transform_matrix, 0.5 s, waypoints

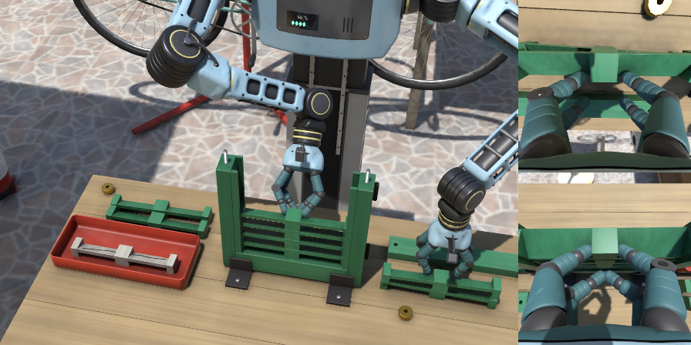R 401 4 927, 69 -1 -72, 0 -100 1, 25, tips 18 -20 130, 19 21 131, -19 5 126, -19 -5 126. L 397 315 823, 0 0 -100, 4 -100 0, 42, tips 19 29 131, 19 -29 131, -19 -28 131, -19 28 131. Base. Camera 1379 158 1987, -70 -17 -69, -22 98 -2
right matrix: 0.722 0.004 0.692 0.401 0.011 -1.000 -0.006 0.004 0.692 0.012 -0.722 0.927; gripper: 0.025; thumb: 0.018 -0.020 0.130; index: 0.019 0.021 0.131; middle: -0.019 0.005 0.126; ring: -0.019 -0.005 0.126
left matrix: 0.999 0.037 0.000 0.397 0.037 -0.999 -0.005 0.315 0.000 0.005 -1.000 0.823; gripper: 0.042; thumb: 0.019 0.029 0.131; index: 0.019 -0.029 0.131; middle: -0.019 -0.028 0.131; ring: -0.019 0.028 0.131
base: 0.000 0.000 0.000

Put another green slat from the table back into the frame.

right matrix: 0.721 0.004 0.692 0.401 0.011 -1.000 -0.005 0.004 0.692 0.012 -0.721 0.928; gripper: 0.040; thumb: 0.018 -0.029 0.131; index: 0.019 0.030 0.131; middle: -0.019 0.018 0.128; ring: -0.019 -0.017 0.128
left matrix: 0.999 0.037 0.000 0.397 0.037 -0.999 -0.004 0.316 0.000 0.004 -1.000 0.822; gripper: 0.011; thumb: 0.018 0.002 0.123; index: 0.019 0.007 0.117; middle: -0.019 0.007 0.117; ring: -0.019 -0.007 0.117
